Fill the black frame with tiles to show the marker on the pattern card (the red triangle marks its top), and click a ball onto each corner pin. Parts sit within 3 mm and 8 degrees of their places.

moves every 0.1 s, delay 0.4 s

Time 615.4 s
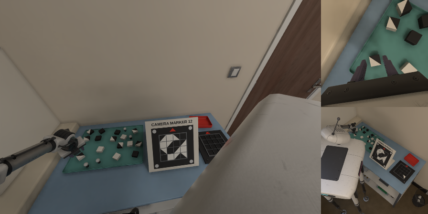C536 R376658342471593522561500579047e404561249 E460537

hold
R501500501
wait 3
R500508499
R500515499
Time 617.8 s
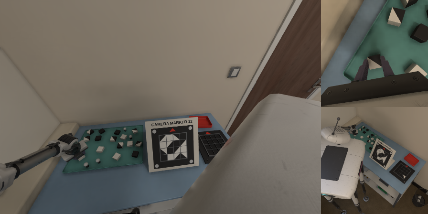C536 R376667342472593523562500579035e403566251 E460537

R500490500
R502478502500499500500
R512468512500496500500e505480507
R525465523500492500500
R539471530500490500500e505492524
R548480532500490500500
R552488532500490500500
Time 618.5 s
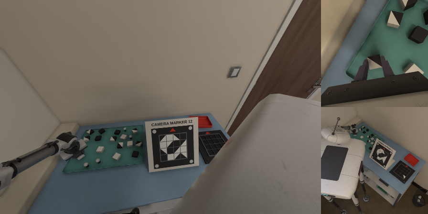C536 R377661342471593522561500579035e404561251 E460537

R553490532500491500500e512494542
R555492530500490500500e514495542
R555492528500489500500e517497544
R556493527500488499500e519500544
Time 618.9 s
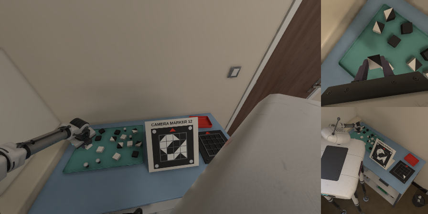C536 R394650355468593518549500587035e407558263 E460537

R556493526500488499500e522500544
R557493524500488500500e525501544
R558493523500488500500e528502543
R558493522500488500500e530503541
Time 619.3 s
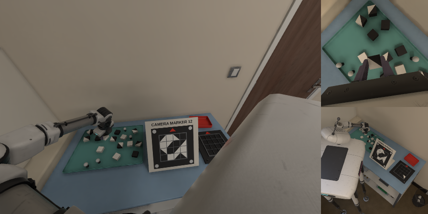C536 R414647365465593513537500593035e411557277 E460537

R558493520500489500500e532504539
R559494518500489500500e535505538
R560495517500489500500e537507536
R561495516500489500500e540507534
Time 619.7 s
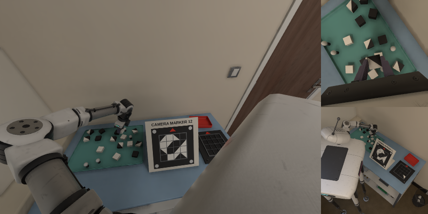C536 R441644377464593506518501598035e425558300 E460537

R561495514500489500500e542508532
R562495512500489500500e544508529
R563496510500490499500e546507526
R563497509500491500500e551503523
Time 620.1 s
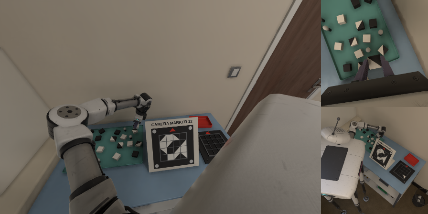C536 R463641383463593500503501600035e436559311 E460537

R563499507501491500500e552503520
R564499505501492500500
R564501502500493500500
R564502499500494500500
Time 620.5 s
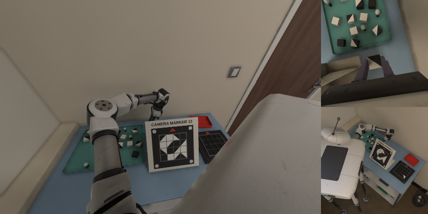C536 R492639389463593493485501599035e461563326 E460537

R564504497500495500500e554513507
R564505495500497499500e555512504
R564507492500498500500e556513499
R563510489501500500500e554513496
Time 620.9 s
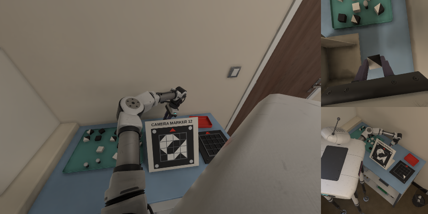C536 R519639390463592489474501597035e483568332 E460537

R562512486501502500500
R560515483501505500500
R557519480500507500500
R549524480500510500500
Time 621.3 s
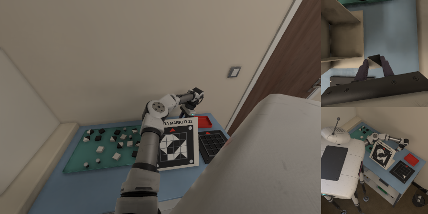C536 R543641388464592487470501595035e501572333 E460537

R540528481500511499500
R527524486500509499500
R515517491500506499500
R506508496e504501499
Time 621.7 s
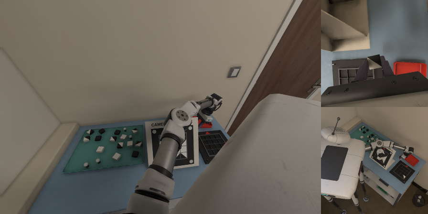C536 R571649380462592490477501597035e527581327 E460537

R502503498e502499500
Re501498500
hold
hold
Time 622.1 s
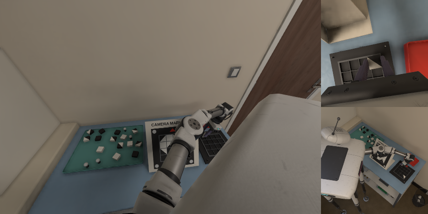C536 R581658374462593495489501599035e532585324 E460537

R499506501
R499510501501500501500
R500511501
R501509500
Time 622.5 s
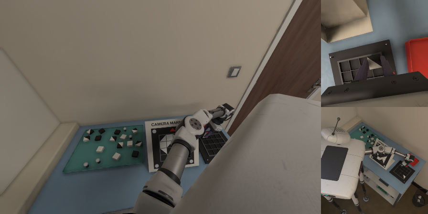C536 R581658374463593495489501599035e532584324 E460537

R500509500
R500508500
R500506500
R500504500
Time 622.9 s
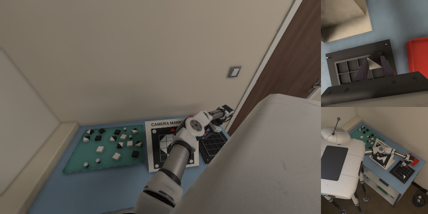C536 R581661375462592496489500599035e533586323 E460537

hold
R500501500
hold
hold
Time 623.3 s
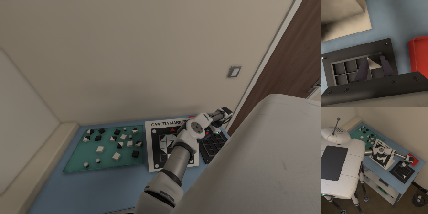C536 R581664375462592496489500599035e534589323 E460537

R500500500500500500514
R500500500500500500512
hold
hold
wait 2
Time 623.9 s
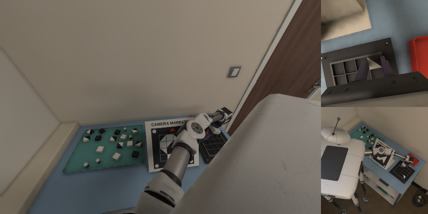C536 R581665375462592496489500599035e534589323 E460537

R500498500
R499489502
R496478506
R483468515500502500500
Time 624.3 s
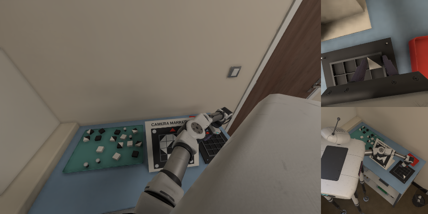C536 R581665375462592496489500599047e534589323 E460537

R468462523499503499500e470474513
R453467527500504499500e455472517
R445477526500505499500e449475516
R439487523500506498500
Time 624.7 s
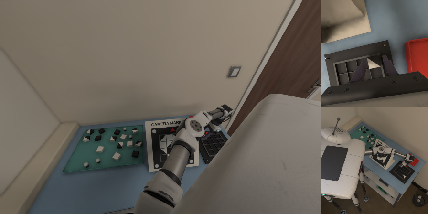C536 R578657378462592496490500599047e531585325 E460537

R437492520500506498500
R435498516500507498500e440487506
R435503513499507498500e442490501
R435508508499507497500e441491497
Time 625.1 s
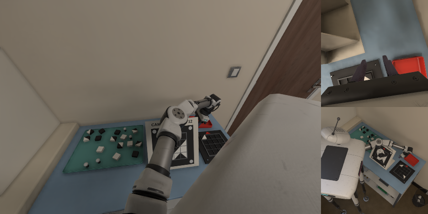C536 R560647387463593498496500600047e516576330 E460537

R435511505500507497500
R435513501500507497500
R436515498499506497500
R436516495499506497500e448500484
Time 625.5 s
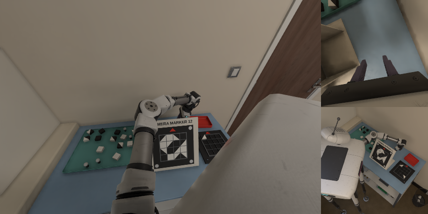C536 R532647394467594501506501600047e490570333 E460537

R436516493499506498500e451497480
R435512490499505498500e452497477
R435509488499505497500e453497474
R435504487500505497500e454495470
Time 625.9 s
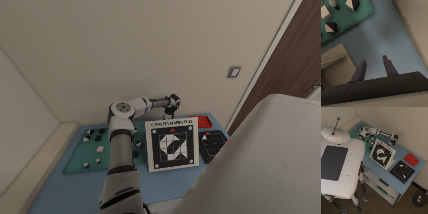C536 R502653394472596504517501599047e460569327 E460537

R435501485500504498500e458496469
R436500483499503498500e461497467
R436501482499502498500e465498467
R438502482e469498467
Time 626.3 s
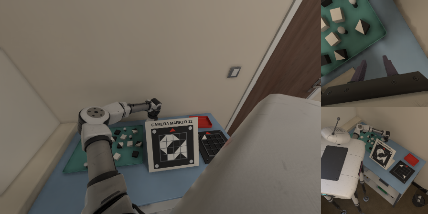C536 R478657390476597505524501597047e445568319 E460537

R444503482500501499500e474499470
R458504486e482501478
R473504491e490502488
R487503496499499500500
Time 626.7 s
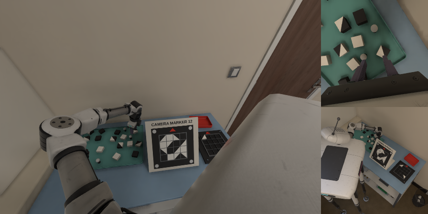C536 R451657383480598505528501596047e428567305 E460537

hold
hold
hold
R500507500
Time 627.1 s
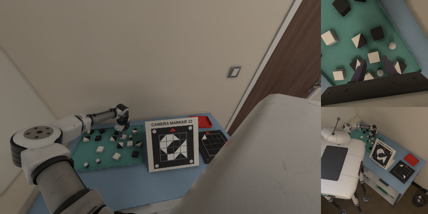C536 R435659378481598505528501596047e419567295 E460537

R500514499
R500518499
R500515500
R501512501
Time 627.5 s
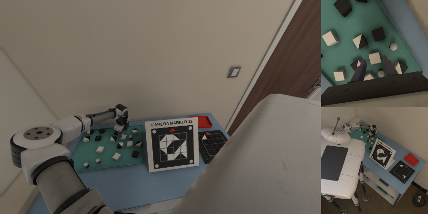C536 R435659378481598505528501596047e419567295 E460537

R500508500
R500504500
hold
hold
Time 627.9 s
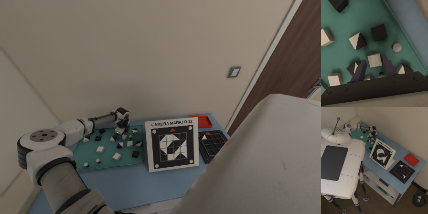C536 R435666377481598505528501596047e419571296 E460537

R500500500500500500460
R500500500500500500460
R500500500500500500460
hold
R500500500500500500464
hold
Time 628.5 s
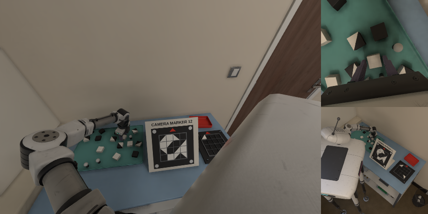C536 R435668378481598505528501596047e419572297 E460537

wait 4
R500489500e501490499
R502478501
R515468503500499500500
R531467506500497500500
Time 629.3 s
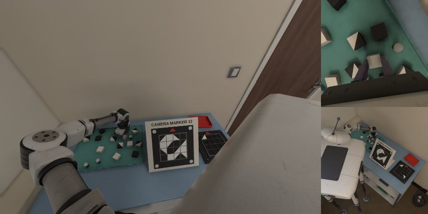C536 R435668378481598505528501596035e419572297 E460537

R548474510500495500500e519484519
R559485511500494500500e525491527
R564492511500494500500e529496530
R564495511500493500500e532500531
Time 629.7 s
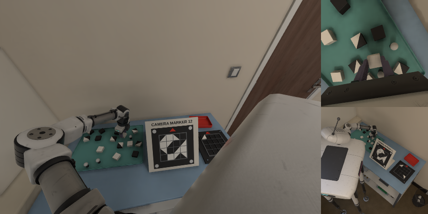C536 R439658378480598505527501596035e421566298 E460537

R564495512500493500500e535502531
R565495512500493500500e538502530
R565494512500492500500e540503528
R564494511500492499500e542506527
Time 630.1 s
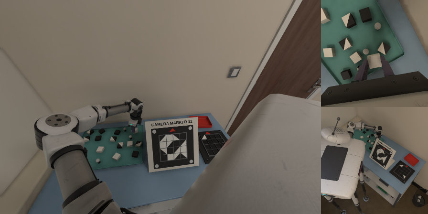C536 R460652382480598503520501598035e429563306 E460537

R564495510500492499500e545506525
R564496510500492500500e548506522
R565496509501492500500e550507520
R565496507501493500500e552508517
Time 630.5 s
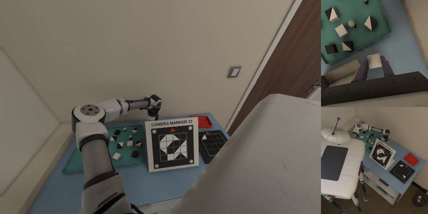C536 R490649387479598500507501600035e450565322 E460537

R565497504500493500500e555509514
R565498502500494500500e556509510
R565501498500495500500
R566502494501496500500
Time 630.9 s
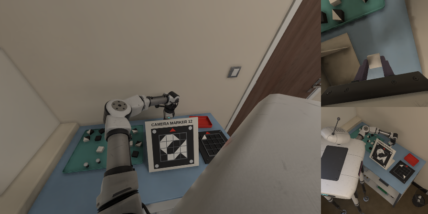C536 R517648391479598498495501600035e471568330 E460537

R565504489501497500500
R564506486
R562509482e554510492
R561512479
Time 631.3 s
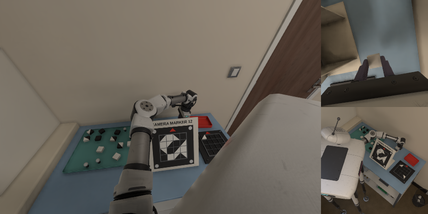C536 R545647391479598496487501599035e495573333 E460537

R556516478500502499500
R549521478500503499500
R535518484500503500500
R521513489
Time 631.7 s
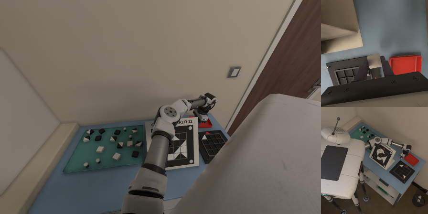C536 R572650385478598496485501599035e518578330 E460537

R509506495
hold
R500500500
hold
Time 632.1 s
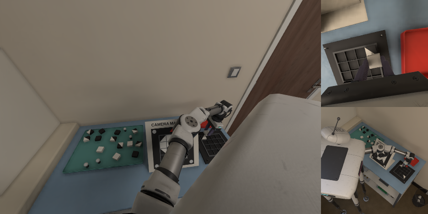C536 R590658377478598497488501599035e532585324 E460537

R500501500
R500505500
R501510500
R501511500
R500510500
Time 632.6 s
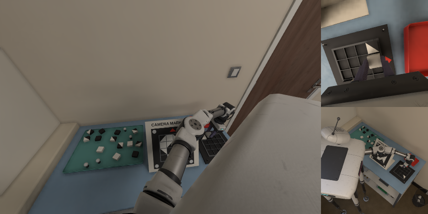C536 R591659376478598497488501599035e533585324 E460537

R499508500
R500508500
R500506500
R500505500
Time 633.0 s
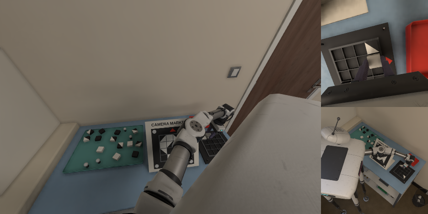C536 R591662376478598496488501599035e534587323 E460537

hold
hold
R500500500500500500514
R500500500500500500512
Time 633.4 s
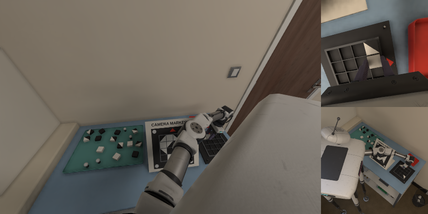C536 R591665376478598497488501599035e534589323 E460537

hold
hold
hold
hold
R500499500
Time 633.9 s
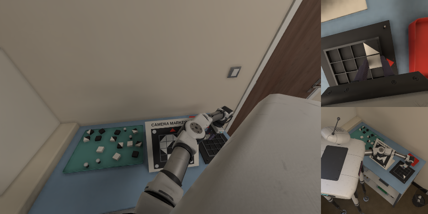C536 R591666376478598497488501599035e534590323 E460537

R500490502
R497480504500501500500e497485503
R482471511500502501500
R465467517500503501500
R452471521500504502500
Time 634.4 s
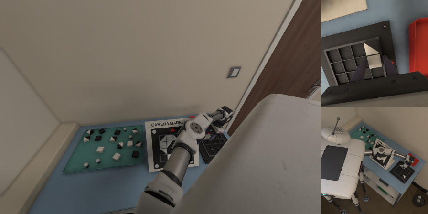C536 R591665376478598497488501599047e534589323 E460537

R444480521500504502500
R441486520499505503500e453482511
R439489518499505503500e454482508
R438493515500506503500e452485506
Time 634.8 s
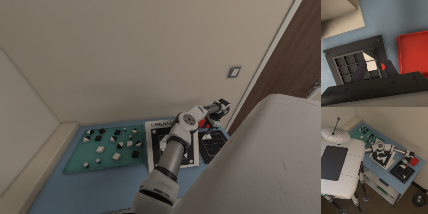C536 R579652382477597498493500600047e522579328 E460537

R437496513500506504500e452489503
R436498511500506504500e454490501
R436500509500506504500e455489498
R436502507500507504500e455489495
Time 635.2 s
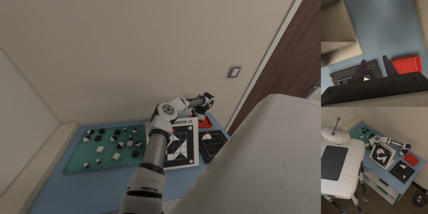C536 R556647389474596499499501600047e507573332 E460537

R436505505500507504500e456492493
R436506504500506504500e458493491
R436507502500506504500
R437508501500507504500
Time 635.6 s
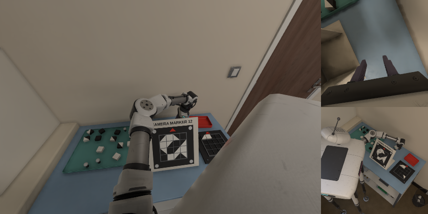C536 R530647394469595502509500600047e486569332 E460537

R437509500501507504500e461496486
R437509500501506504500e464494484
R436509499501506504500e466496484
R437510498501506504500e467496482
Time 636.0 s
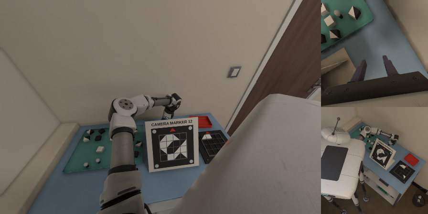C536 R503650395464593506518501598047e468565329 E460537

R437510497501506503500e468497481
R437508497501505503500e469498480
R436506497501505503500e471497479
R436503497501505503500
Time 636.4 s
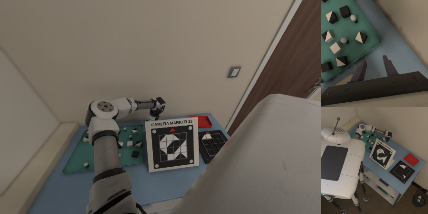C536 R472654395459591512529501596047e448563320 E460537

R436501496501505503500
R436500496501505503500e470508475
R436500496501504503500e472510475
R436499497501503502500e477507477
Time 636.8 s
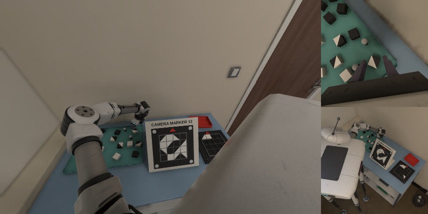C536 R449657394457589515535501594047e439563314 E460537

R435499497501503502500e481506480
R435500498501503502500e484508482
R436500498502503502500e486508484
R436500498501503502500e489510487
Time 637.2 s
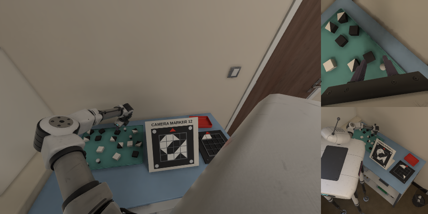C536 R422657393455587519541501591047e427565304 E460537

R436500498501502502500e491514490
R439502499e495517496
R445503499
R459503500
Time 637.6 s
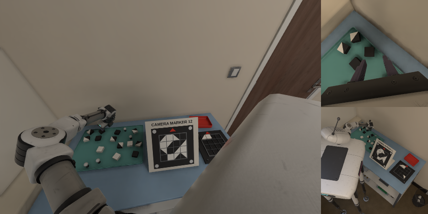C536 R391657392454586523546501589047e419570295 E460537

R474503500
R489502501
hold
hold
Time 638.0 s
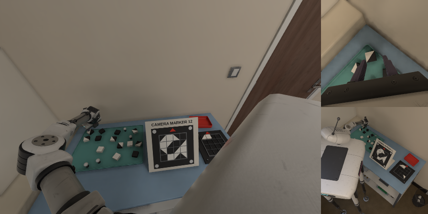C536 R370658392454585524547500589047e417575294 E460537

hold
R499507499500498500500
R499515499500497500500
R499518499
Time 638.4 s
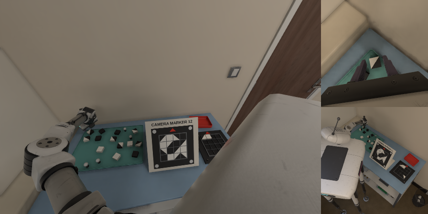C536 R366659392454585524547500588047e417579295 E460537

R500516500
R500512500
R501508500
R500504500
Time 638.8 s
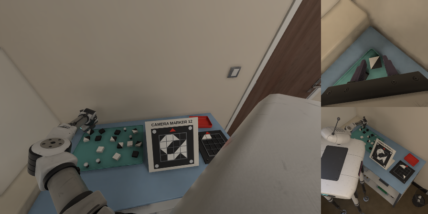C536 R366663391453585523544500590047e418581296 E460537

R500502500
hold
R500500500500500500460
R500500500500500500460
